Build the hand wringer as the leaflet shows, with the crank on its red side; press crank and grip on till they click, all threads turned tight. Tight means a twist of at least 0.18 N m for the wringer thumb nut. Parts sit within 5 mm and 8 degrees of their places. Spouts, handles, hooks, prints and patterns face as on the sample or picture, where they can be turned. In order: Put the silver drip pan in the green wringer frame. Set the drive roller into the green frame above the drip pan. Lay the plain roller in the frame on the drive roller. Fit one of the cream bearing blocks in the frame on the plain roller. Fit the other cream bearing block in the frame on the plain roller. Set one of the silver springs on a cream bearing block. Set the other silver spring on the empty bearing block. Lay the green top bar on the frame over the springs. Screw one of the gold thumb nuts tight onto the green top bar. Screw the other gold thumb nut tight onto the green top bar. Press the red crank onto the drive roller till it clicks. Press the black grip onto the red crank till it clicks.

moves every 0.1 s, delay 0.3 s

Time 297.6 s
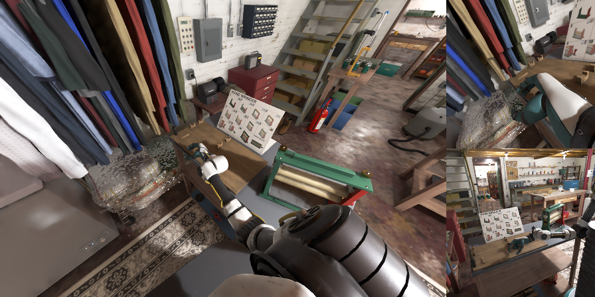C545 R457646385414548514510488599040t515519624i524574626m506575625r490541566l479539560e529631280 E465543

B537508500
B534507500
B530506500
B526505500
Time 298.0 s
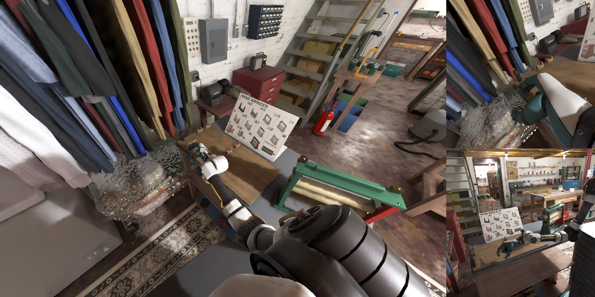C545 R457646385414548514510488599040t515519624i524574626m506575625r490541566l479539560e530631280 E465543

B523504500
B519504500
B514503500
B510502500
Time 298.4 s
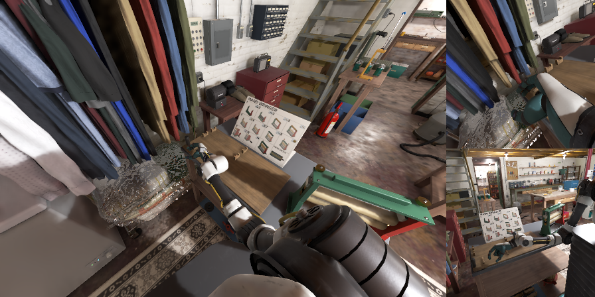C545 R457646384414548514510488599040t515519624i524574626m506575625r490541566l479539560e530631280 E465543

B506501500
hold
hold
R499495504500501500500
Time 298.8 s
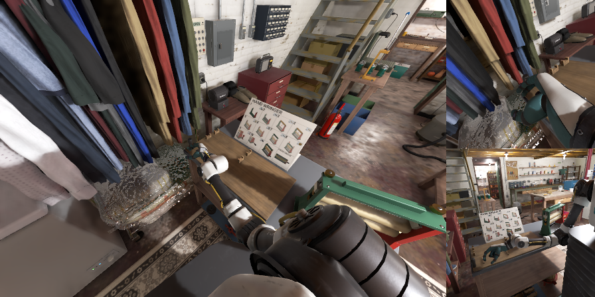C545 R457646384414548514510488599040t515519624i524574626m506575625r490541566l479539560e530631280 E465543

R498489510499501499500
R496481519497502498500
R496477527496504497500
R497480536495506496500
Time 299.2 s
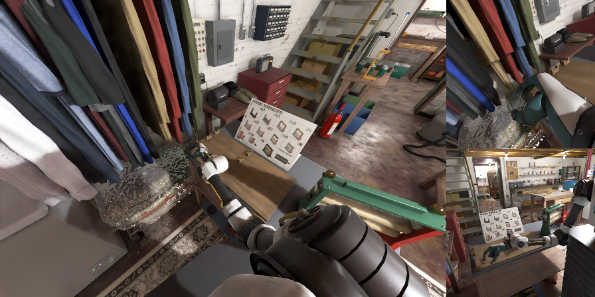C545 R457645385414548515510488599040t515519624i524574626m506575625r490541566l479539560e529631281 E465543

R498488542494507496500
R499497542494507497500
R499504535495506497500
R500507525496505498500
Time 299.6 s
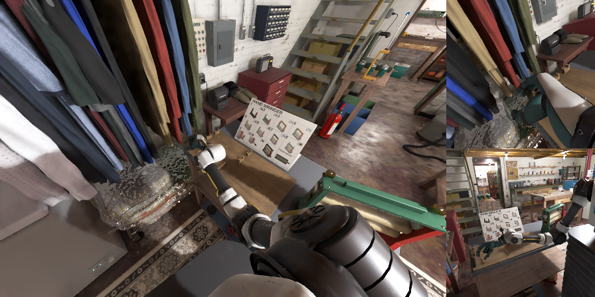C545 R456638396416552516514493599040t515519624i524574626m506575625r490541566l479539560e524626290 E465543

R500507516498504498500
R500505507
hold
hold
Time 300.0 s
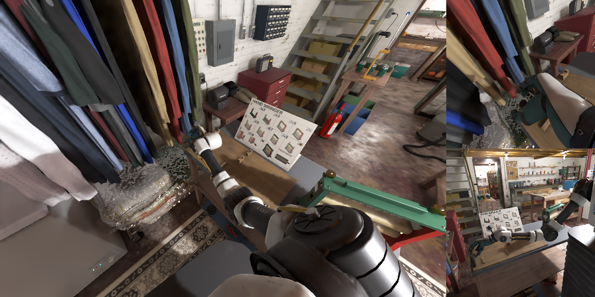C545 R455638410419556519522500598040t515519624i524574626m506575625r490541566l479539560e518618302 E465543

hold
hold
hold
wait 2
R500507499499500500500
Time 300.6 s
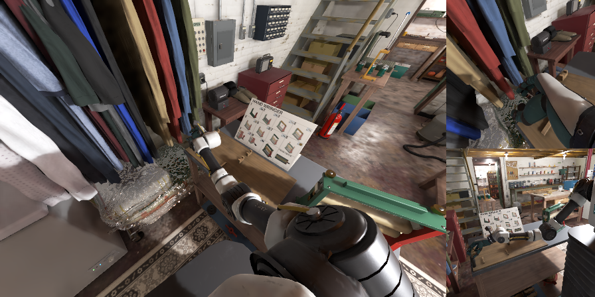C545 R455640413420557520524500597040t515519624i524574626m506575625r490541566l479539560e516616303 E465543

R500515500
R500520500
R500521500
R500517499
R500512499
R499506498
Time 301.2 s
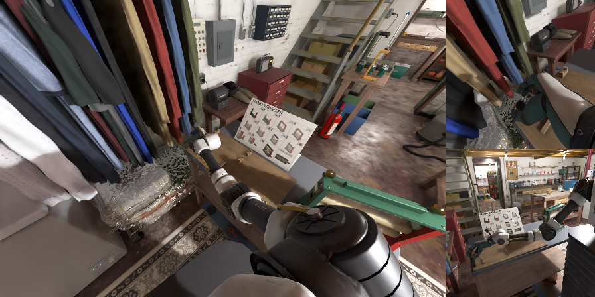C545 R455643413420557519524501597040t515519624i524574626m506575625r490541566l479539560e516616304 E465543

hold
hold
hold
Rt500506500i500493500m500494500
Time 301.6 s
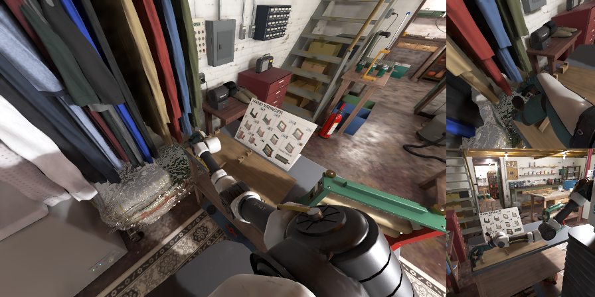C545 R455649413420558519524501597040t515519624i524574626m506575625r490541566l479539560e515615304 E465543

R500500499t500512500i500487500m500488500
Rt500512500m500488500
Rt501506499i499497499m500497499l500500499
Rt502522493i498492497m500492496r500500498l500500498
Rt504537483i497484493m500485492r500500497l500500497
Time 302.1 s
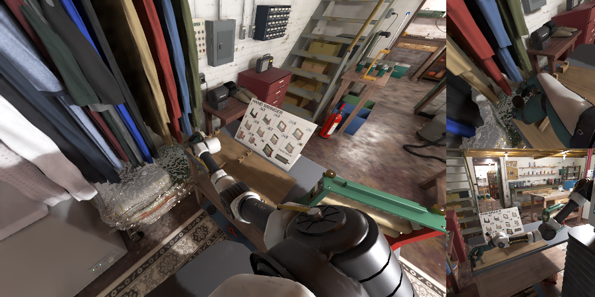C545 R455650413420558519524501597033t515522624i524570626m506571625r490541566l479539560e515615304 E465543

Rt505541479i497479491m499480490r500500497
R500497499r500500497l501501497
R500492499t505540479i497477491m499477489r500500497
R500485499r500500497l501501498
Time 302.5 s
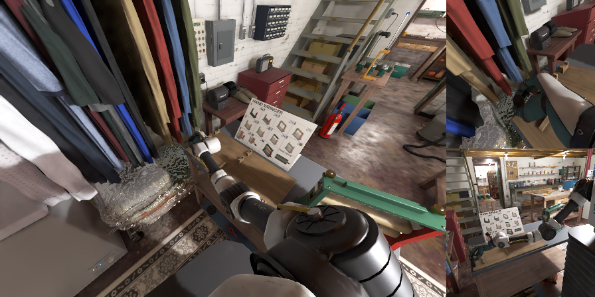C545 R455650413420558519524501597021t515530624i523565625m506567625r490540564l479539558e515615304 E465543

R500480499r500500497l500500498
R500479499
R500482498r500501497l500500498
R499490498
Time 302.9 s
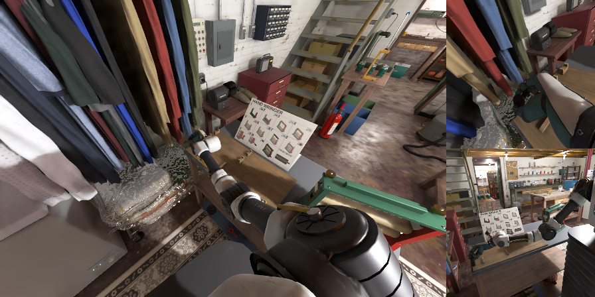C545 R455647413420557519524501597020t515530624i524564625m506566625r490540561l479540555e516616304 E465543

R499496499
R499499499500500501500r499501499l500501499
R500500499
hold
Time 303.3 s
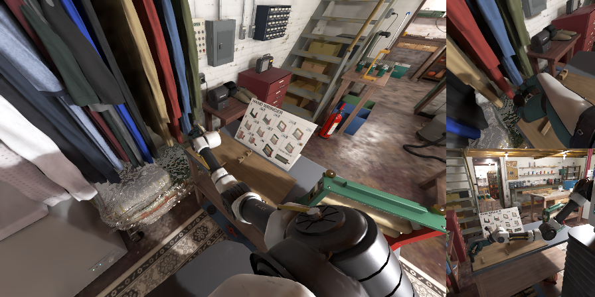C545 R455640413421558519524501597020t515530624i524564625m506566625r490541558l479540553e516616304 E465543

Rt504540480m499478490r500501499l500501499
hold
hold
R506493501497502501500
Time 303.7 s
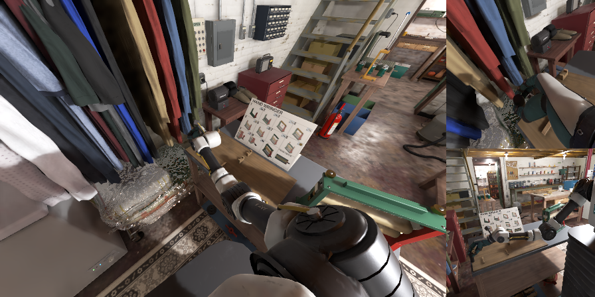C545 R455640413420557519524501597020t515530624i524564625m506566625r490542557l478541552e516616304 E465543

R514486503493504502500t505539480i497479492
R525476506489507503500
R532470508485509504500
R535466509484510505500t504538481m501479490
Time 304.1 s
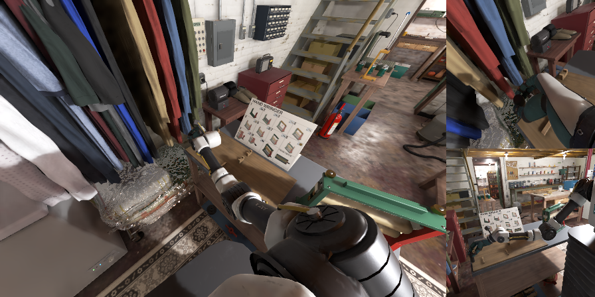C545 R456639413420557519525503597020t515530624i524564625m504566625r490543556l478542551e517616304 E465543

R535465509483510505500
R536465509482510505500t504537482i495481493m501479491
R537464510482510505500m500480491
R537465510482510505500t505537483
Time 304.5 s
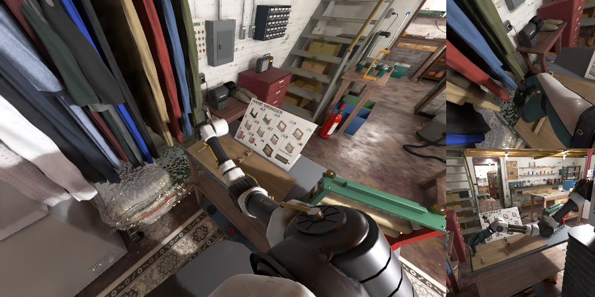C545 R467628417419556518535521591019t515530624i525563625m505566625r490543556l478542551e523613309 E465543

R537464509483510505500t505536483
R536465509483510505500
R536464509483511505500
R536465509482510505500
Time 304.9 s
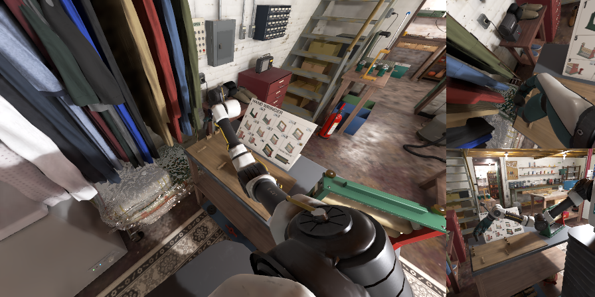C545 R482614421418554516545545577020t514530624i523564625m506567625r490543556l478542551e530605319 E465543

R536466509482510504500
R536465509483510504500
R534468508484510504500
R528474505487508504500
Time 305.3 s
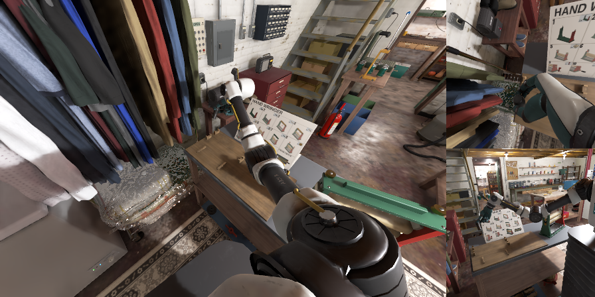C545 R496600425416552515551565557020t514530624i523564625m506567625r490543556l478542551e535592328 E465543

R518482502491505503500
R509491500496503501500
R503496499
hold
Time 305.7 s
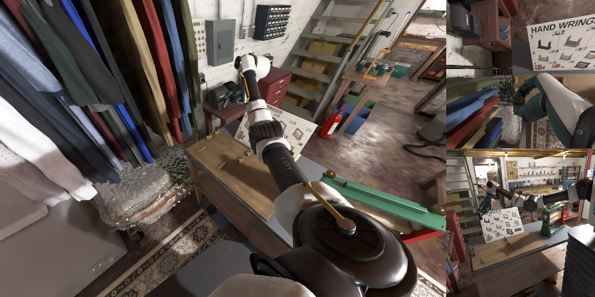C545 R508589429415551515552577536020t514530624i523564625m506567625r490543556l478542551e535572335 E465543

hold
hold
hold
hold
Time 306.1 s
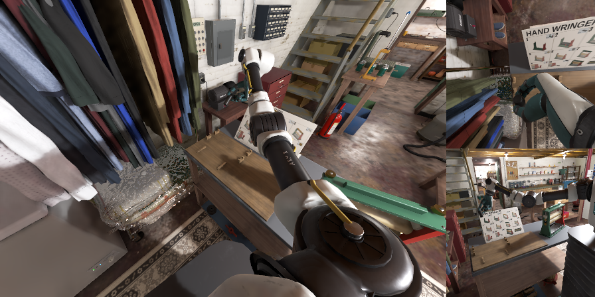C545 R512585430415550515552580530020t514530624i523564625m506567625r490543556l478542551e535567336 E465543

R500499496
hold
R500500497
hold
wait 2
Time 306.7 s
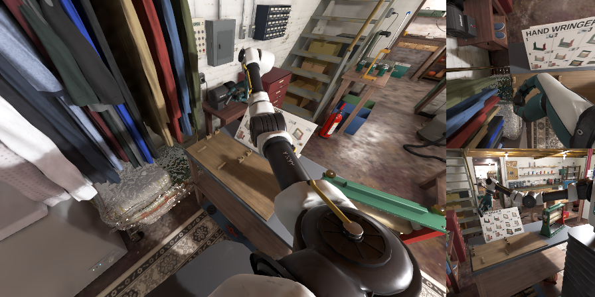C545 R512585430415550515552580530020t514530624i523564625m506567625r490543556l478542551e535568336 E465543

B500500498
B499499490
B497498480
B494496469
B492495459
B491495450
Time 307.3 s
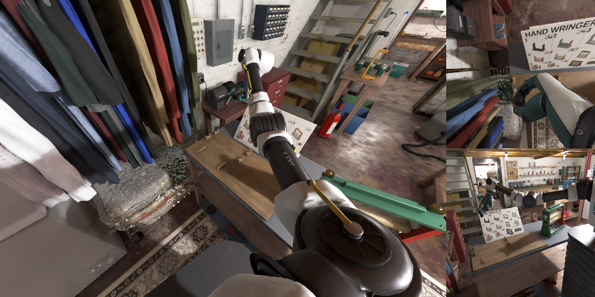C545 R512585430415550515553580530020t514530624i523564625m506567625r490543556l478542551e535568336 E465543

B490494442
B489493435
B488492429
B487492425
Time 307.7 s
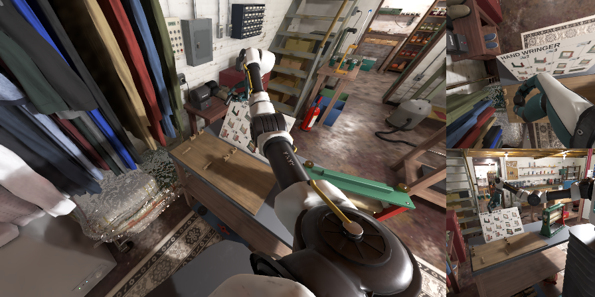C545 R512585430415550515552580530020t514530624i523564625m506567625r490543556l478542551e535568336 E465543

Rt506536484i498481493 B486491422
B485492421
B486493422
B486493424
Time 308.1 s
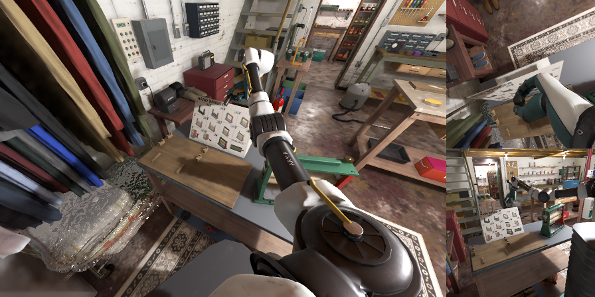C545 R511585430415550515552580530020t514530624i523564625m506567625r490543556l478542551e533568336 E465543

B486492428
Rt505535484i497482493 B487492432
B489493437
B491494444
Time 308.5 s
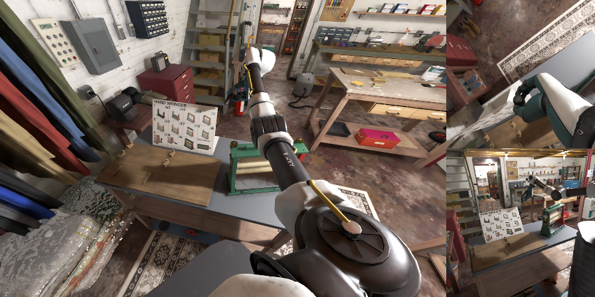C545 R512584429415550515552580530020t514530624i524564625m506566625r490543556l478542551e537569336 E465543

Rt506536483i497481493 B492495453
B494496463
B495497472
B497498483
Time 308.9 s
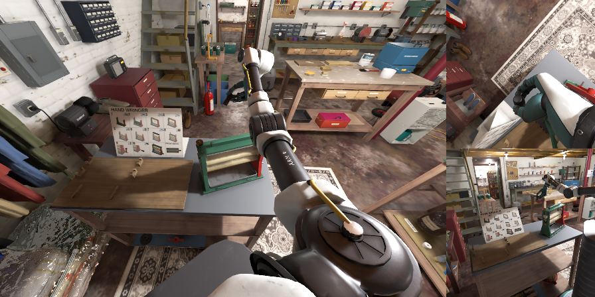C545 R511585430415550515552580530020t514530624i524564625m506566625r490543556l478542551e537568335 E465543

B499500493
hold
hold
hold
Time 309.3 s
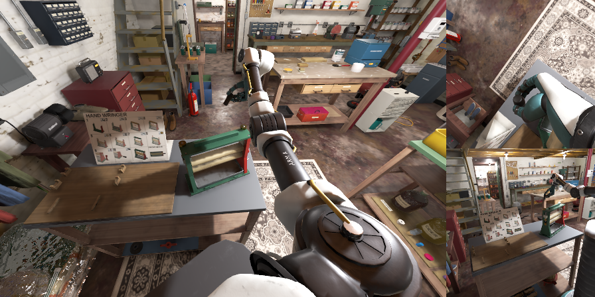C545 R511585430415550515552580530020t515530624i524564625m506566625r490543556l478542551e534568337 E465543

hold
hold
hold
hold
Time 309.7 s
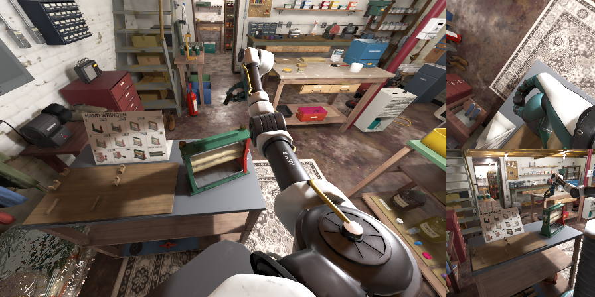C545 R512585430415550515552580530020t515530624i524564625m506566625r490543556l478542551e535568336 E465543

hold
R504506494498502500500
R510514489495504501500
R517525484492506502500
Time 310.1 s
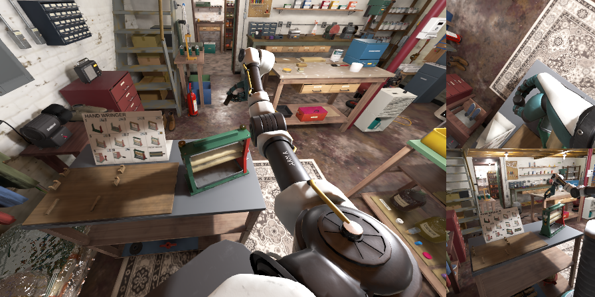C545 R512585430415550515552580530020t515530624i524564625m506566625r490543556l478542551e535568336 E465543

R522533479489508502500
R526539476487510502500
R527542474486511503500
R527543474486511503500
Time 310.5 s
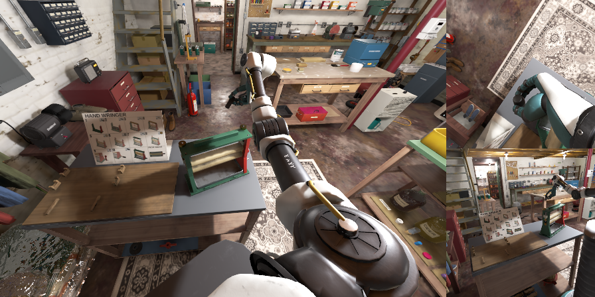C545 R515590427415550516553582522020t515530624i524564625m506566625r490543556l478542551e539573335 E465543

R527543474486511503500
R527542474486511502500
R527543474486511502500
R528543474485511503500
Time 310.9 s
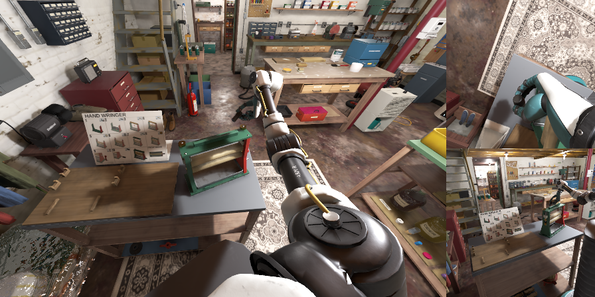C545 R526607418416551520551586499020t515530624i524564625m506566625r490543556l478542551e552585330 E465543

R528543475486511503500
R528542475486511503500
R527542474486510502500
R528543474485511502500
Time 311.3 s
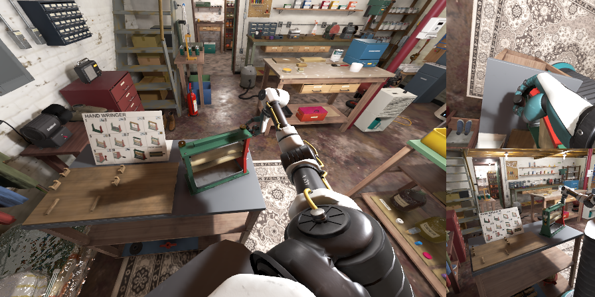C545 R537624409418552523546585474020t515530624i524564625m506566625r490543556l478542551e565591323 E465543

R527543474485511503500
R522538476487510503500
R515531479490508502500
R504520483494505500500
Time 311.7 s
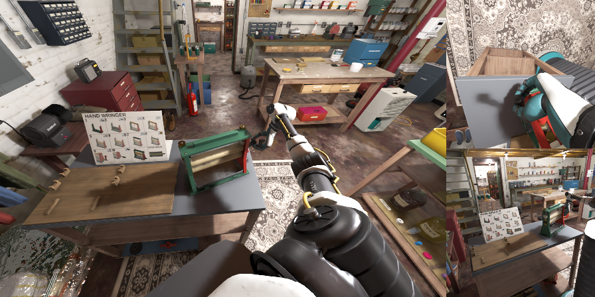C545 R547639401419554524539580454020t515530624i524564625m506566625r490543556l478542551e573593318 E465543

R494509488497502500500
R492502493
hold
hold
